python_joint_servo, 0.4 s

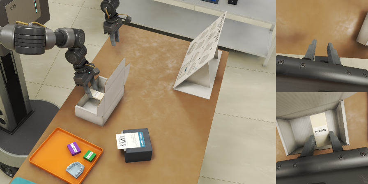R joints 110 11 -120 110 -61 -10 5, 544 -95 935, 35 1 -94, 4 -100 0, 39. L joints 114 36 -114 124 -70 1 -4, 480 242 971, 17 0 -98, 0 -100 0, 30. Torso joints 715. Base. Camera 1129 -1029 2067, -25 65 -71, 90 43 7
right.servo_j([1.927, 0.186, -2.090, 1.918, -1.062, -0.170, 0.080])
right.gripper.move(0.039)
left.servo_j([1.991, 0.624, -1.993, 2.173, -1.228, 0.011, -0.066])
left.gripper.move(0.030)
torso.move(0.715)
base.move(0.000, 0.000, 0.000)

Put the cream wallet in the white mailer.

right.servo_j([1.846, -0.059, -2.077, 1.641, -1.057, -0.120, 0.084])
right.gripper.move(0.036)
left.servo_j([1.991, 0.622, -1.992, 2.172, -1.228, 0.012, -0.065])
